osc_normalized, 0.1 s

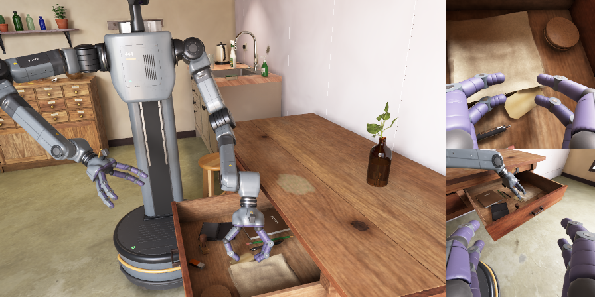R 502 -82 217, 46 71 -53, 84 -54 0, 151, tips 22 -88 176, 22 87 176, -22 87 176, -22 -87 176. L 759 310 24, 52 -18 -83, -14 -98 12, 54, tips 22 37 161, 22 -37 161, -22 -36 161, -22 36 161. Camera 1596 121 765, -92 14 -36, 17 98 -5

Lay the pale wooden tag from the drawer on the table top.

[0.000, 0.000, 0.000, 0.000, 0.000, 0.000, -1.00, 0.000, 0.000, 0.000, 0.000, 0.000, 0.000, 0.000, 0.000, 0.000, 0.000, 0.000, 0.000, -0.033, -0.024, -0.005, 0.011, 0.004, -0.023, 0.29, 0.000, 0.000, 0.000, 0.000, 0.000, 0.000, 0.000, 0.000, 0.000, 0.000, 0.000, 0.000]
